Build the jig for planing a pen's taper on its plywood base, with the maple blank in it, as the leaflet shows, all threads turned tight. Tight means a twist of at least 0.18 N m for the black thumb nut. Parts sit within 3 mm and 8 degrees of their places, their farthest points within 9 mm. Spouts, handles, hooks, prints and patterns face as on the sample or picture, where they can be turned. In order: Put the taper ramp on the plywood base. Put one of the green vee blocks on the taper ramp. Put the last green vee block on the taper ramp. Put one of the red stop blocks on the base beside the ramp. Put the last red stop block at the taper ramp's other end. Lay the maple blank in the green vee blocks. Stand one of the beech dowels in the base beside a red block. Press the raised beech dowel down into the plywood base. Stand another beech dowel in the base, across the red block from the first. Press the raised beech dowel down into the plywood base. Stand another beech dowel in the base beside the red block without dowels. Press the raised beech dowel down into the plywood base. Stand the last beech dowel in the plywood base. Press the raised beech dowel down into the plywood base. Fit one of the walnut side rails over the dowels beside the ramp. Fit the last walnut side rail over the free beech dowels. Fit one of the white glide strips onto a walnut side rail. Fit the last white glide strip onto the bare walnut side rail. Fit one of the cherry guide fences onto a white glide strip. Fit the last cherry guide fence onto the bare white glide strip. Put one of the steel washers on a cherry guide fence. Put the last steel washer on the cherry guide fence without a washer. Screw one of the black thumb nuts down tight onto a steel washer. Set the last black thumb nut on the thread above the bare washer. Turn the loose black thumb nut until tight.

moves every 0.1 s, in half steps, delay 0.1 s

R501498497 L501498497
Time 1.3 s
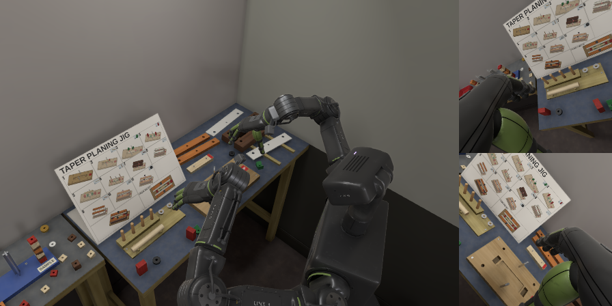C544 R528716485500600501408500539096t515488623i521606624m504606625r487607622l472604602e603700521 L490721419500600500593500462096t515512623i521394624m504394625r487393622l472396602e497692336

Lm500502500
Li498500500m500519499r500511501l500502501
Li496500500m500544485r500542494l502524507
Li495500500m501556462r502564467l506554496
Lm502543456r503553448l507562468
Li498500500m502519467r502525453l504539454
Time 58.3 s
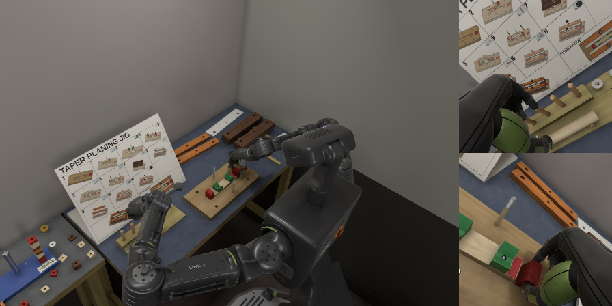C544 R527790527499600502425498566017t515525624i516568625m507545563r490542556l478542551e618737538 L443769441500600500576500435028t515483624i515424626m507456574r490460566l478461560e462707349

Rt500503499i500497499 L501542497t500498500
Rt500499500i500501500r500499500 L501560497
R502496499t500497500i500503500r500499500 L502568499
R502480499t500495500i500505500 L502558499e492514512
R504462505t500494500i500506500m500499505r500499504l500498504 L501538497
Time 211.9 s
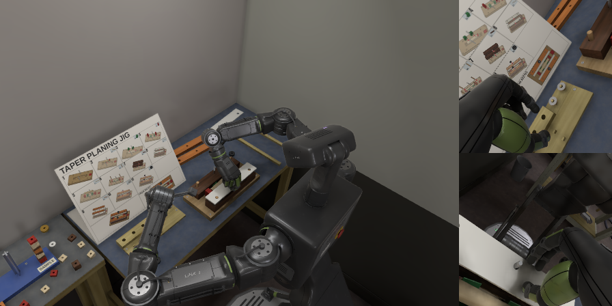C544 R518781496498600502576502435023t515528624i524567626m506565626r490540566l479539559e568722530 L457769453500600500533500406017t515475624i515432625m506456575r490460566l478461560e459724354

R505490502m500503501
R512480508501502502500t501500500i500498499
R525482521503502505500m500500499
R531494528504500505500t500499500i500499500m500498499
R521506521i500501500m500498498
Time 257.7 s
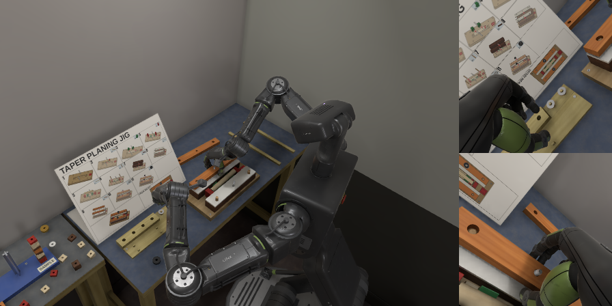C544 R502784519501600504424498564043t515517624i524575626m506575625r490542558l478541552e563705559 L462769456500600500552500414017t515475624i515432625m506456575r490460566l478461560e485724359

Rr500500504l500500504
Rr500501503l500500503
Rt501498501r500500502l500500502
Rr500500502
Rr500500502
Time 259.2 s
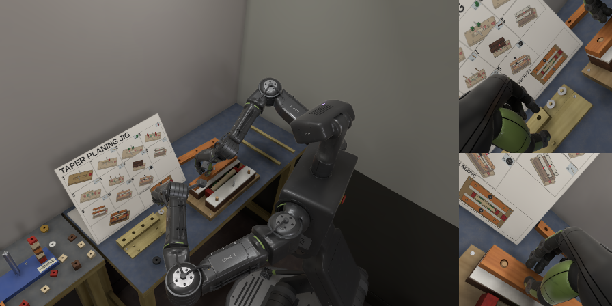C544 R489776504501600501424500565014t515532624i524561625m506561625r490540566l479539560e550702546 L462769456500600500552500414017t515475624i515432625m506456575r490460566l478461560e485724360

R478504473t500499500l500500499e475512474
R492514488l500499500e484514485
R502522499e494512496
R504526503
R504522500
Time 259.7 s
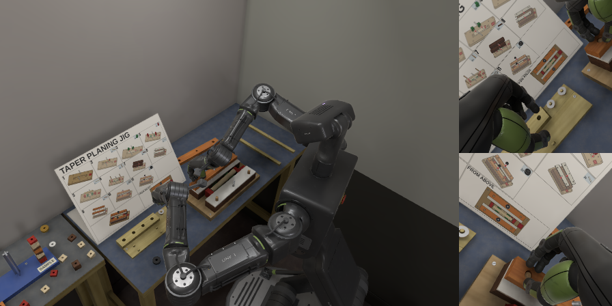C544 R485779499500600499424500565014t515532624i523560625m506562625r490540567l478539559e546704543 L462769456500600500552500414017t515475624i515432625m506456575r490460566l478461560e485724360

R505522502
Rt501500501m501500501
Ri501502501
hold
R505512502t501487501i501516501m500514501
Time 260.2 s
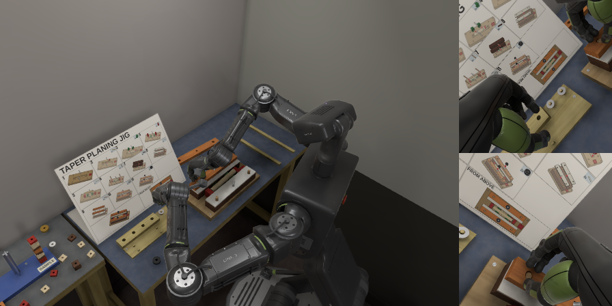C544 R485779499499600499424500565014t515532624i524560625m507561625r490540567l478539559e546704543 L462769456500600500552500414017t515475624i515432625m506456575r490460566l478461560e485724360

R505488502t501473500i500525500m500523500
R504466503t501469500i500530500m500528500
R503450505t500486499i500518499m500517499
R505458524500502500500t500499500i500502500m500503500
R502476561500504500500i500495500m500496500e532486531
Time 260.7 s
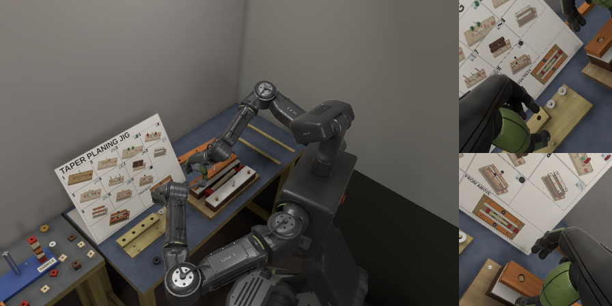C544 R484772500500600499424501565068t515506624i524589625m507588625r490540567l478539559e548701544 L462769456500600500552500414017t515475624i515432625m506456575r490460566l478461560e485724360

R497492589501504502500t500504500e543496544
R496498601501504502500e546504547
R495500604500504500500e544508543
R495498604500506500500e542510538
R496502601503506501500e537512531
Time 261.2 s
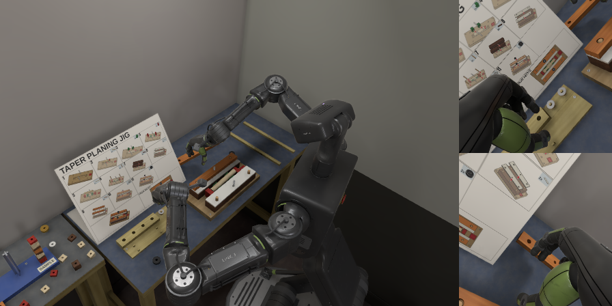C544 R483771529500600500428500569058t515511624i524584625m507583625r490540567l478539559e561701557 L462769456500600500552500414017t515475624i515432625m506456575r490460566l478461560e485724360

R497510598503504501500e536516530
R498522596501504502500e530522526
R498540591501506502500e520528519 L503498501
R497552583
R497556574501504502500
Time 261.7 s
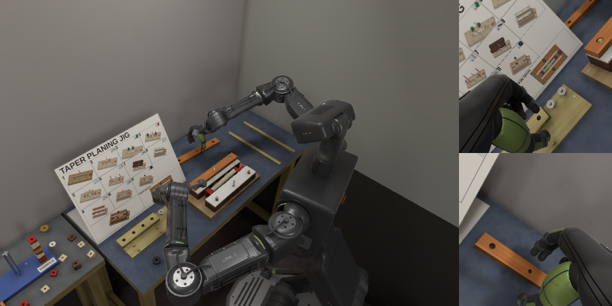C544 R481780555500600501430500572058t515511624i524584625m507583625r490540567l478539559e568708563 L462769456500600500552500414017t515475624i515432625m506456575r490460566l478461560e485724359

R499552560
R500542538
R501526522
R502510508
hold
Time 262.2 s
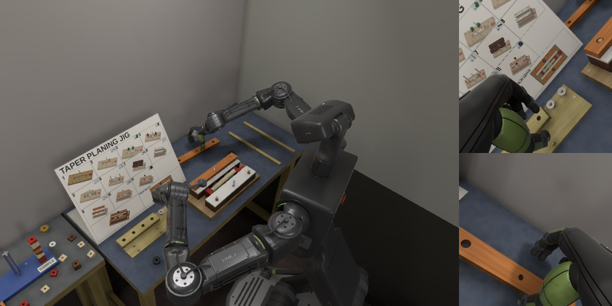C544 R481790565500600501431499573058t515511624i524584625m507583625r490540567l478539559e569714565 L462769456500600500552500414017t515475624i515432625m506456575r490460566l478461560e485724359

hold
hold
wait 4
R501518497500502500500t500504500i500494500m500495500
R501536497e483516492
R501544497m500495500
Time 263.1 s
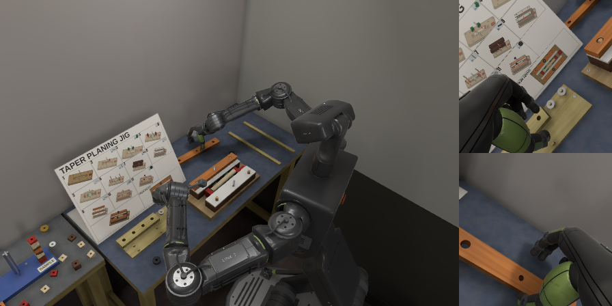C544 R481793564500600501432499573054t516512624i524581625m507581625r490540567l478539559e568716564 L462769456500600500552500414017t515475624i515432625m506456575r490460566l478461560e485724359

R502536499t499504500i500495500m500495500
R503520501t499504500i500495500m500495500
Rm500495500
R504498498t500504500i500496500m500495500
Rt500504500i500496500m500495500
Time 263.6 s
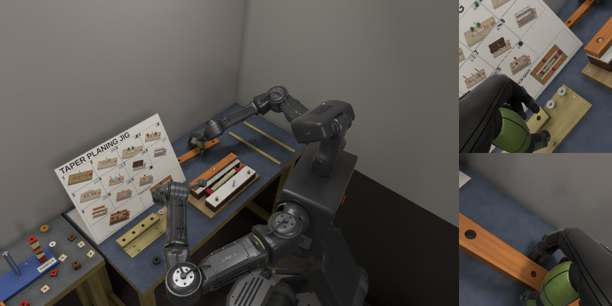C544 R480799564500600501432499573042t515518624i524574625m507574625r490540567l478539559e567719563 L462769456500600500552500414017t515475624i515432625m506456575r490460566l478461560e485724359

Rt500504500i500496500m500495500
Rt500504500i500496500m500495500
Rt500504500i500496500m500498500
Rt500499500i500496500m500501500
Rt501511498i499496499m499495498r500501498
Rt502523494i499491497m499489496r500500497l501501498
R502494499t503533489i498487496m499485494
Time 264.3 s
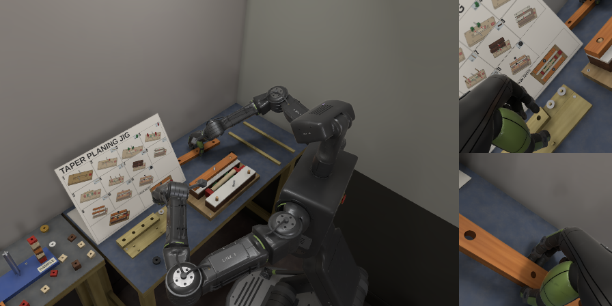C544 R481799564500600501432499573033t515521625i524568625m506569625r490540566l478539559e567719563 L462769456500600500552500414017t515475624i515432625m506456575r490460566l478461560e485724359

R502478499i498486496r500500497l501501497
R502458499i498485496m500485495r500500497
R501434502r500500497l500500498
R502414499m499484494r500500497l500500498e509454500
R502398499e513444499
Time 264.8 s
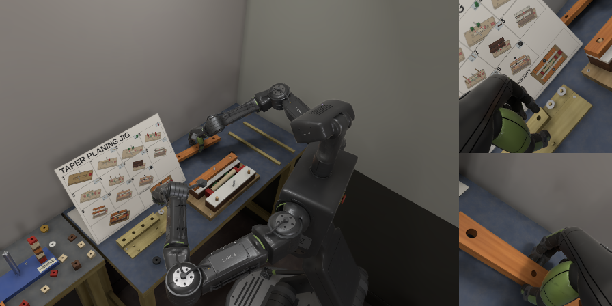C544 R480789564499600501432499573030t515524624i524568625m507568625r490540561l479540556e569712564 L462769456500600500552500414017t515475624i515432625m506456575r490460566l478461560e485724359

R505394497i498484495r500500497l500501498
R512398483
R523410465499498498500r500501498l500501498
R539442442e520464500
R552474423500496500500e521472501
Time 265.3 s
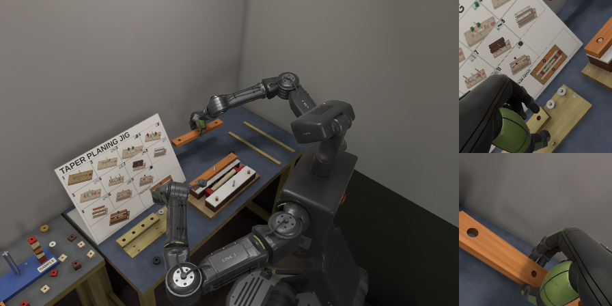C544 R483764561500600501432499573030t515524624i523568625m505568625r491540558l479541553e574701564 L462769456500600500552500414017t515475624i515432625m506456575r490460566l478461560e485724359

R560492415500496500500t502530490m500484494r499501499l500501498e516482501
R561498412500496500500e508486498
R560498410500496500500e500486496
R560500410499496498500r500501499e495486494
R560504410499494498500e486488489
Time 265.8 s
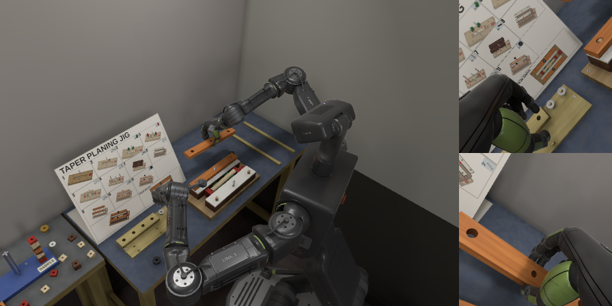C544 R500761535499600502429498570030t515524624i523568625m506568625r490542557l478542551e577695564 L462769456500600500552500414017t515475624i515432625m506456575r490460566l478461560e485724360

R560508410e477486484
R559516413499496498500
R557526414499496498500
R553532420498496501500
R549534429498496501500
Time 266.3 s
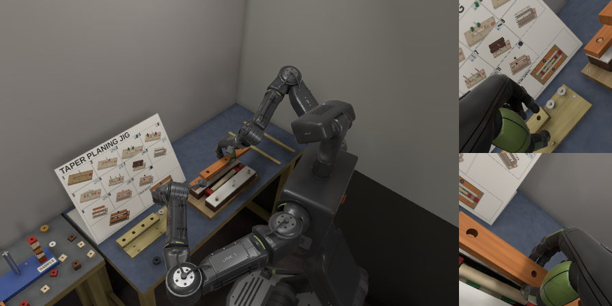C544 R515766511499600501426499567030t515524624i523568625m506568625r490542556l478542551e567694558 L462769456500600500552500414017t515475624i515432625m506456575r490460566l478461560e485724360

R536532450
R523526469499498498500e468506478
R513514485e483502488
hold
hold
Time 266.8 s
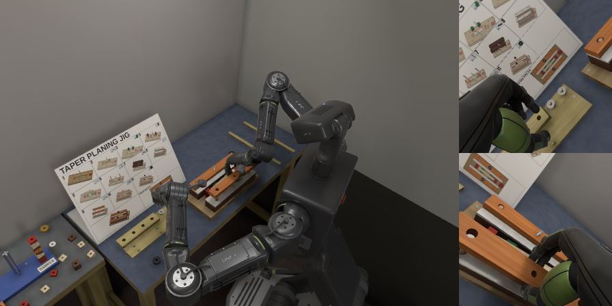C544 R522773500499600500425499566030t515524624i523568625m506568625r490542556l478542551e559695553 L462769456500600500552500414017t515475624i515432625m506456575r490460566l478461560e485724360

hold
hold
hold
R504502498503498501500
R504506498504496500500
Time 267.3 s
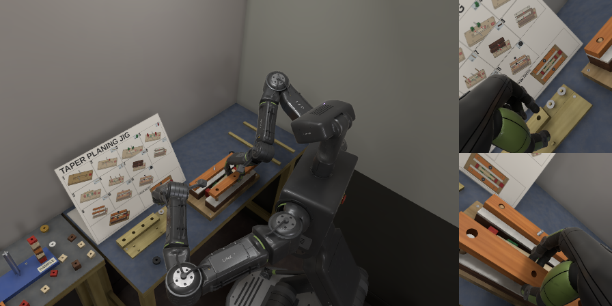C544 R522773500499600501424499565030t515524624i523568625m506568625r490542556l478542551e558696552 L462769456500600500552500414017t515475624i515432625m506456575r490460566l478461560e485724360

R503508501
R503508501t501530490r500501500
R503508501
R503508501501500502500
R503508501
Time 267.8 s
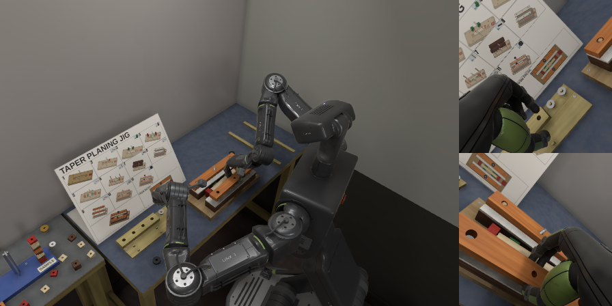C544 R522775500499600502423498564030t514524624i523568625m506568625r490543556l478542551e557697552 L462769456500600500552500414017t515475624i515432625m506456575r490460566l478461560e485724360

R502508499
R500508500
R501508502
R503508501
R503508501
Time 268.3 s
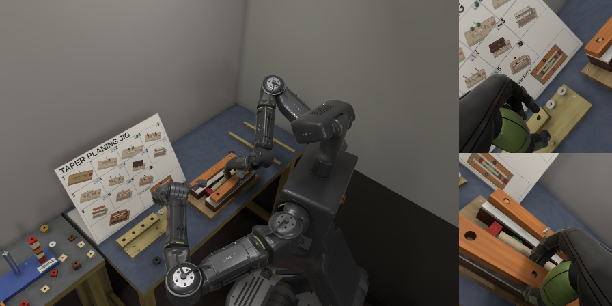C544 R522778500499600502423498564030t513524624i523568625m506568625r490543556l478542551e556699552 L462769456500600500552500414017t515475624i515432625m506456575r490460566l478461560e485724360

R503508501
R503498501
hold
hold
Rt504530490i499486496m500484493
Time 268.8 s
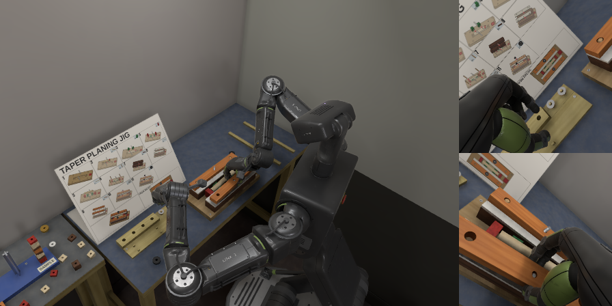C544 R522779500499600502423498564030t513523624i523568625m506568625r490543556l478542551e556700552 L462769456500600500552500414017t515475624i515432625m506456575r490460566l478461560e485724360

hold
hold
R502498499
R503498496500504500500
R505498496
R505498496500502500500
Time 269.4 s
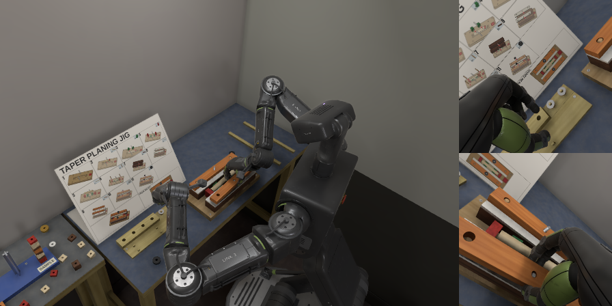C544 R522779500499600502425498566030t513524624i524567625m507568625r490543556l478542551e555700551 L462769456500600500552500414017t515475624i515432625m506456575r490460566l478461560e485724360

R504500498
R502504499t505530490
R504508498
R502498499
hold
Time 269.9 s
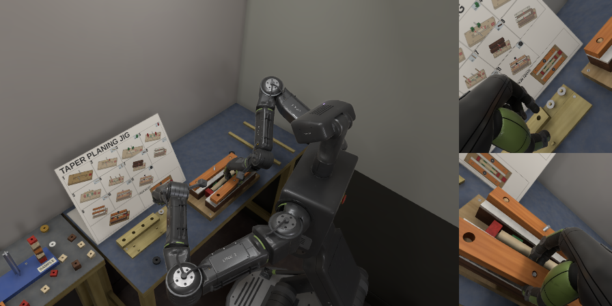C544 R522779500499600503425497566030t513524624i524567625m507568625r490543556l478542551e554700551 L462769456500600500552500414017t515475624i515432625m506456575r490460566l478461560e485724360

hold
Rt506530490i498485496
hold
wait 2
R503496496
hold
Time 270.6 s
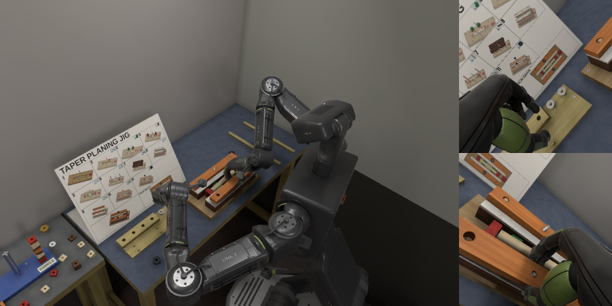C544 R522779500499600502425498566030t514523624i524568625m507568625r490543556l478542551e555700551 L462769456500600500552500414017t515475624i515432625m506456575r490460566l478461560e485724360

R503498496
R503500496
R503502496
R503506496
R503508496
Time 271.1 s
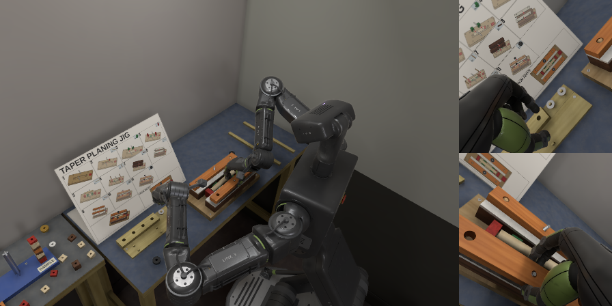C544 R522779500499600503425497566030t514524624i524568625m507568625r490543556l478542551e554700551 L462769456500600500552500414017t515475624i515432625m506456575r490460566l478461560e485724360

R502496499t506530490i497485495
hold
R501498497
hold
hold
hold
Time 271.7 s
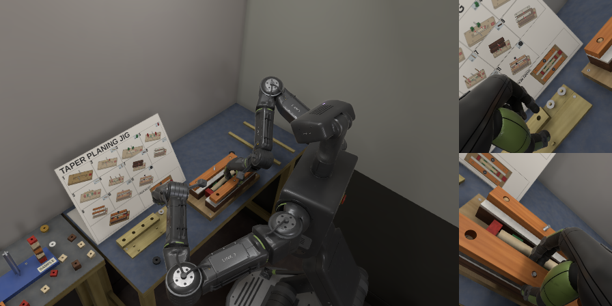C544 R522779500499600502425498566030t515523624i523568625m507568625r490543556l478542551e555701551 L462769456500600500552500414017t515475624i515432625m506456575r490460566l478461560e485724360

R503496496500502500500
R504496498
R503496501
hold
R503500501500502500500
R503504501
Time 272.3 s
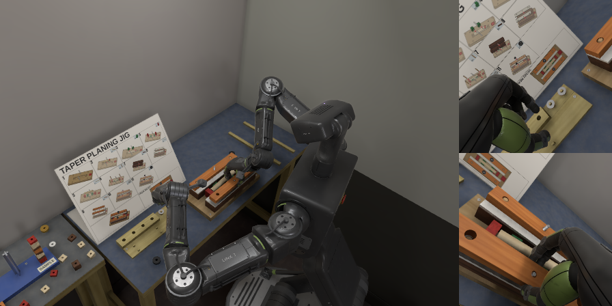C544 R522779500499600502425498567030t515523624i523568625m507568625r490543556l478542551e555701551 L462769456500600500552500414017t515475624i515432625m506456575r490460566l478461560e485724359

R502506499
R504508498
R503498501
R503494501
hold
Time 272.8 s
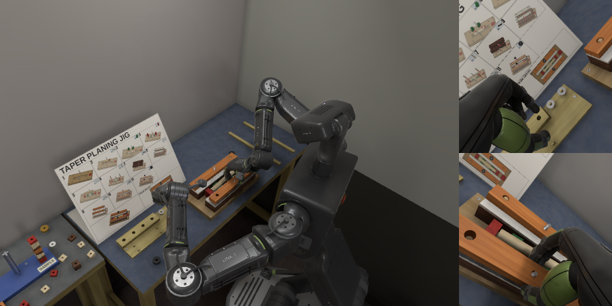C544 R522779500499600502426498567030t515523624i523568625m507568625r490543556l478542551e554701551 L462769456500600500552500414017t515475624i515432625m506456575r490460566l478461560e485724360

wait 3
R504498500
R506498499501500502500
R507500501
R505504502
R505508502
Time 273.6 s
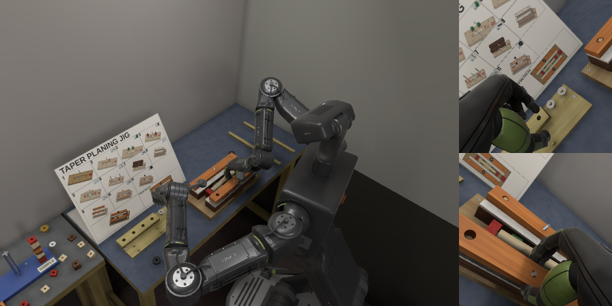C544 R522779500498600503426497567030t515523624i523568625m507568625r490543556l478542551e554701551 L462769456500600500552500414017t515475624i515432625m506456575r490460566l478461560e485724360

R505512502
R507514501
R507518501
R504522500
R506524499t503531489i499486496m498485495
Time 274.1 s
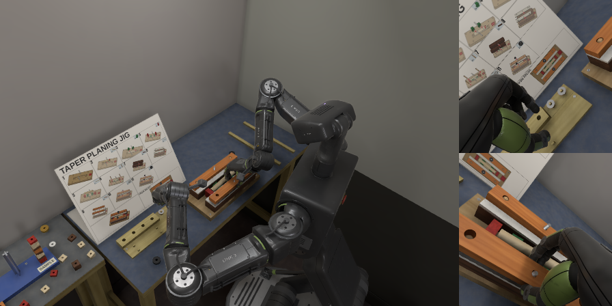C544 R522781500497600503426496567030t516523624i523567625m507568624r490543556l478542551e554703551 L462769456500600500552500414017t515475624i515432625m506456575r490460566l478461560e485724360

R507524501
R507526501
R507524501
R504514500
Rt502524491i498487497m500494499
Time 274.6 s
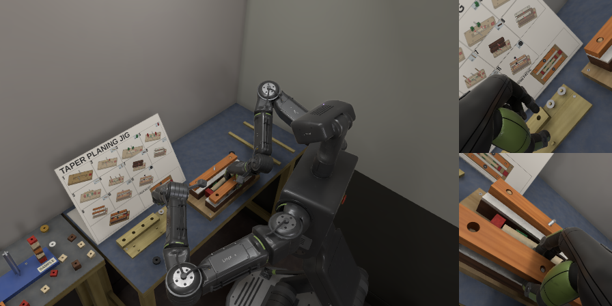C544 R523784500498600503426497567014t516531622i523563623m505558621r490543556l478542551e553705551 L462769456500600500552500414017t515475624i515432625m506456575r490460566l478461560e485724360

hold
hold
R504502503496498497500t502521493i499489497m500496498
R504496503494496496500t501509497i500496499m500498499
R503496501495496498500t500499500i500501500m500501500
